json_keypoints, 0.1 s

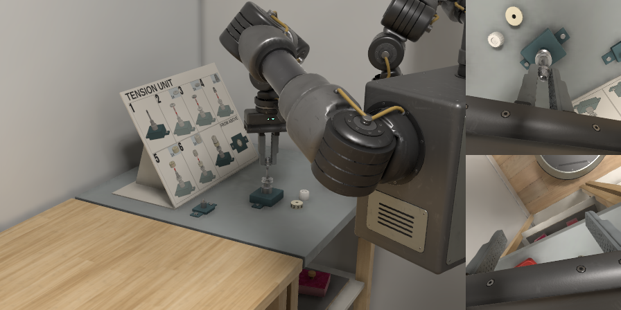R 306 -124 191, -10 -10 -99, -10 99 -9, 110. L 583 -8 106, 0 0 -100, 47 88 0, 16. Camera -559 951 637, 76 -57 -33, -60 -80 1
{"right": {"points": [318.2, -111.6, 309.8, 312.4, -188.5, 197.2, 299.5, -59.7, 184.9]}, "left": {"points": [583.3, -8.5, 226.2, 591.8, 7.5, 106.2, 574.6, -24.5, 106.2]}}

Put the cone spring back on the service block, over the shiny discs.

{"right": {"points": [318.2, -111.9, 309.8, 312.4, -188.8, 197.2, 299.4, -60.0, 185.0]}, "left": {"points": [582.9, -8.8, 223.2, 590.9, 6.0, 103.2, 575.2, -23.5, 103.2]}}
